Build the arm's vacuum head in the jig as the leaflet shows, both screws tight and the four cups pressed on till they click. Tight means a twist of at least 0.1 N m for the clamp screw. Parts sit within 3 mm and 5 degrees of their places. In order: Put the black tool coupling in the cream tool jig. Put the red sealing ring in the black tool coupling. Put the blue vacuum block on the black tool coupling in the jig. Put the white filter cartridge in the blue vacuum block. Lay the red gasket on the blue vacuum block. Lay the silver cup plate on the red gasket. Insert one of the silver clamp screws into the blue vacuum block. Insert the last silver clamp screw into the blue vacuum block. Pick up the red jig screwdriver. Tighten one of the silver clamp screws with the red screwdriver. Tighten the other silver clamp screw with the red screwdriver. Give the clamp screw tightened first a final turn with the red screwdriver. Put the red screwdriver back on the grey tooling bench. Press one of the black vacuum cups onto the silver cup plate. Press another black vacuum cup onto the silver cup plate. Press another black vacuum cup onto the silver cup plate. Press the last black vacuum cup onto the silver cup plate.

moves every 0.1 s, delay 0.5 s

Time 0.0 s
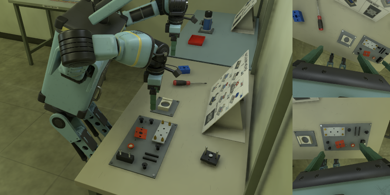C535 R513659471499600499485499401110e455583426 L537638548500600500486500401110e530606621

hold
B500501494
B502505479
B504509461
B505513449
B505514445
B504512452
B503508465
B502503484
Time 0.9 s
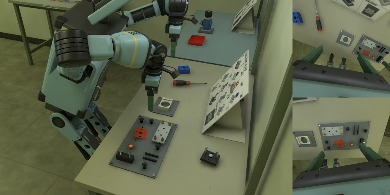C535 R509659468500600500480499402110e449583427 L537638543500600500480500402110e535606616

hold
hold
hold
hold
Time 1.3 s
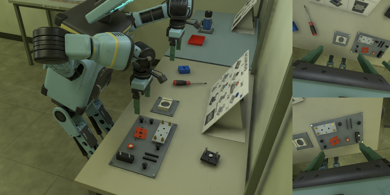C535 R499659462499600500466499406110e433583430 L538638533500600500466500406110e545606605

hold
hold
hold
R500500499
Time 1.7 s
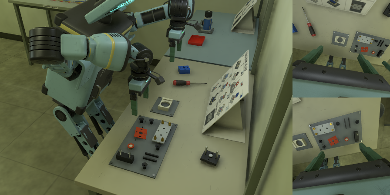C535 R498659462499600500465499406110e433583430 L538638532500600500465500406110e546606605

R500499497500501500500
R500498494500502499500
R499496491500503498500
R498495487500504498500e488501499
R498494484500505498500e487500499
R497494481500506498500e485503497
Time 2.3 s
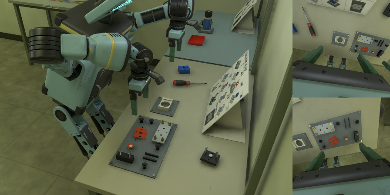C535 R498659461499600500465499406110e432583430 L538638532500600500465500406110e546606605

R496494478500507497500e482505497
R495494476500508496500e480507497
R494492474500508496500e478508496
R492493473501509496500e477510495
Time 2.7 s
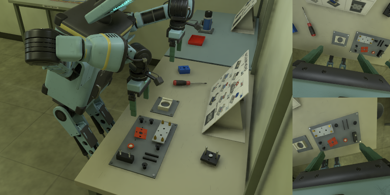C535 R498658457502600500460501408110e428584429 L538639532500600500465500406110e546606605

R491495472501509496500e477512495
R490496472502509496500e477514496
R489498472503510496500e477517495
R488500472504510496500e478520495
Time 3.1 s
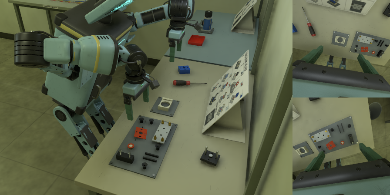C535 R496655447507600500450503413110e419587427 L538638532500600500465500406110e546606605

R488503474504509497500
R489506476505508497500
R490508478505508496500
R492512480506507496500
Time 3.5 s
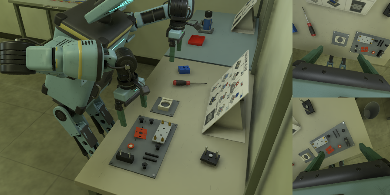C535 R492653435513599502440510421110e408593424 L538639532500600500465500406110e546606605

R494514483506506497500e491531493
R497516487507505498500e495531493
R501518491507503498500e499531493
R504520494507502499500e505533492
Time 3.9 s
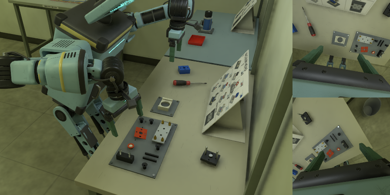C535 R488655424519598508430519431110e399605421 L538638532500600500465500406110e546606605

R508519497507500499500e509533492
R512520501506499499500e512531491
R516518504505498500500
R519516507505496501500
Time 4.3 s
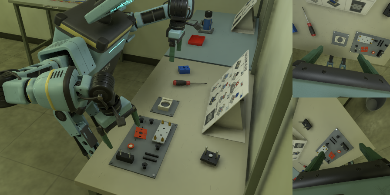C535 R486661418524596516426529439110e397619418 L538639532500600500465500406110e546606605

R521516509504495501500e523522494
R523513510502494501500e526514495
R524509512501494501500e527511496
R525508514500493502500e531508496
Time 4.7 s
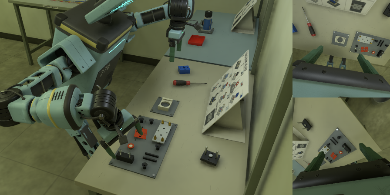C535 R491669417526593525427536442110e402632415 L538638532500600500465500406110e546606605

R525505514499493502500e533504497
R524502513498493502500e532503499
R523500512496493502500e531498500
R523499512495492503500e531493500
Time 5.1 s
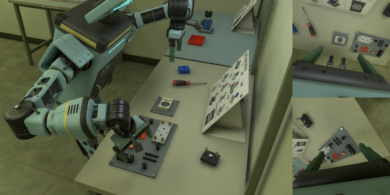C535 R500675422521592532431537438110e414640413 L538638532500600500465500406110e546606605

R521497511495493503500e530491501
R520494510494494503500e529491503
R518492508493494502500e525487503
R516492507493494502500e524486504
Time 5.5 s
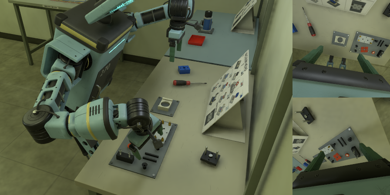C535 R511677428515594532437534430110e428641412 L538638532500600500465500406110e546606605

R514491505492495502500e520486504
R513490504492496502500e520485505
R511492503493497502500e518487505
R510490502494497501500e515485505
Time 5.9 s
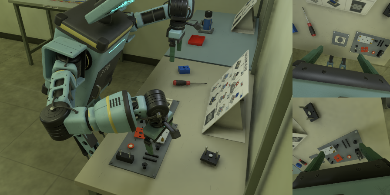C535 R520675432507597524444524421110e441636414 L538638532500600500465500406110e546606605

R508492501494497502500e513486505
R507492500494498501500e510490504
R505493500495499501500e509490504
R504494500496499501500
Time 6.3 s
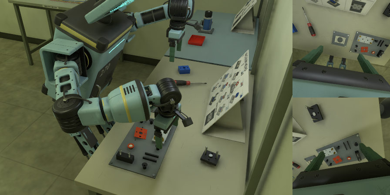C535 R526671435503599513449513415110e449630416 L538638532500600500465500406110e546606605

R503495500497499500500
R502498499498499500500
hold
R500499500
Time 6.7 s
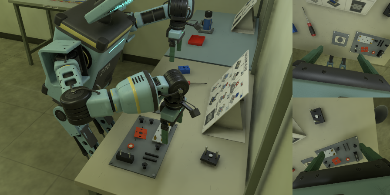C535 R529667435501600504452504412110e454625418 L538639532500600500465500406110e546606605

hold
hold
hold
R508505501500501501466 L503504508500499500464e500497510
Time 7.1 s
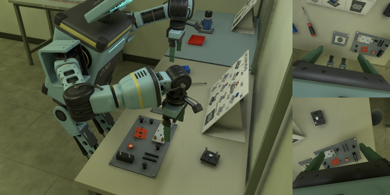C535 R530666435500600500453500412110e455624419 L538639532500600500465500406110e546606605

R517511502e516500506 L506510518500497500500e502496523
R528517505 L509516530500495500500e503503532
R537519506500501499500 L512519538500493500500e504509541
R540527506 L513524543500493501500
R543524505499501499500 L513522544500493500500
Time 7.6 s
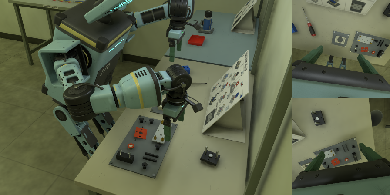C535 R531666435500600500453500412110e457624419 L538639532500600500466500406110e546605607

R542530506499501500500 L513526545501492501500
R542527506500501500500 L513523544500492500500
R538528505500501500500 L513523544500493500500
R533529504 L513523544500493500500
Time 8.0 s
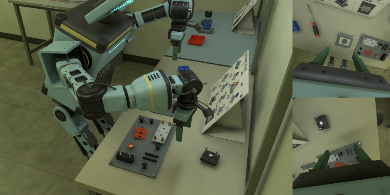C535 R544673437500600500452500412076e470625426 L542646546501600500474500404074e546609623

R521526502 L513524544500493500500e484515542
R510520501 L513523544501493500500e481512542
R503511500 L513522544501493500500
L513523544500492500500
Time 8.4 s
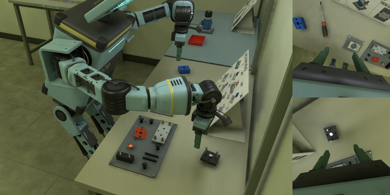C535 R562685440499600501451500413076e487632440 L547656566500600499485499401074e544618644

L513524544500492500500
L513524545500493500500
L513524544500493500500
L513524544501493500500
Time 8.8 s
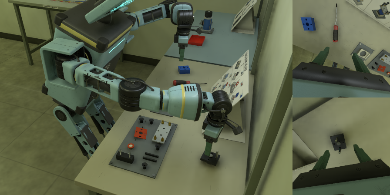C535 R570695441499600500450500413076e493637448 L552667585500600500495500400074e535624662

L513524543501495500500
L513526542500497500500
L511530537500498500500
L509532530
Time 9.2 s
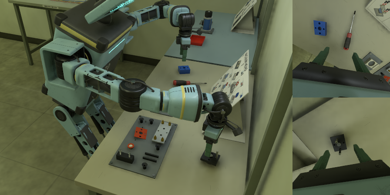C535 R570695441500600500450500413076e493637448 L557677605500600499507499400074e523630676

L505528518
L502521507
L501511502
L500503500
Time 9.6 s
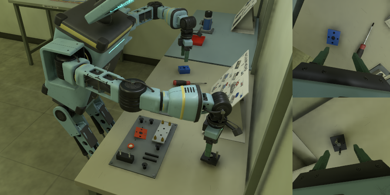C535 R570695441500600500450500413076e493637448 L562689623500600500514500401074e513634684

hold
hold
L500500500
hold
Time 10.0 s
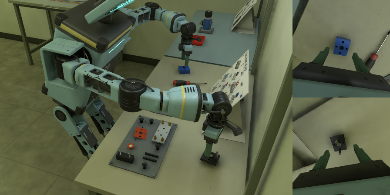C535 R570695441500600500450500413076e493637448 L564700630500600500514500401074e511636685

hold
R503509503
R505519506
R504529505
R501534502
R500529500500499499500
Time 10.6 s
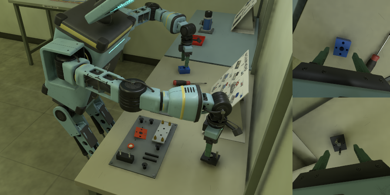C535 R570695441500600500450500413076e493637448 L564700630500600500514500401074e511636685

R500518499
R500507500499500500500
hold
R500500500
